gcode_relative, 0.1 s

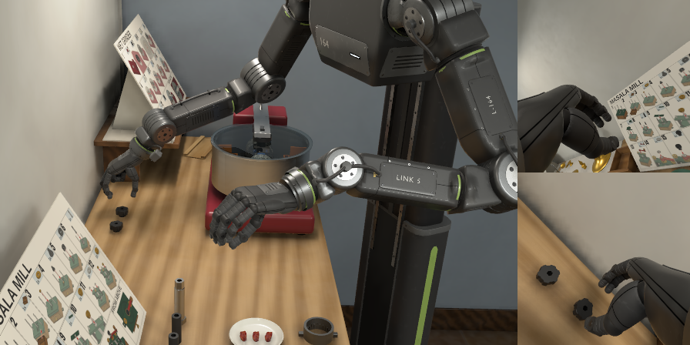R 491 -376 64, 0 0 -100, 95 -32 0, 44, tips 12 11 105, 20 68 105, 5 68 105, -9 34 55, -18 33 50. L 501 310 303, 57 0 -82, -82 0 -57, 22, tips 12 -22 104, 18 -57 106, 3 -57 106, -11 -58 102, -23 -59 92. Base. Camera 848 1101 795, -41 -82 -40, -90 43 5

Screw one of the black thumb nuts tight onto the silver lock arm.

T1 G91 G1 X0.5 Y-0.6 Z-6.3 A0.2 B-0.1 C-1.5 S43.1
T1 M100 (thumb) -0.1 1.6 0.0
T1 M100 (index) 0.0 -1.5 0.2
T1 M100 (middle) 0.0 -1.7 -0.2
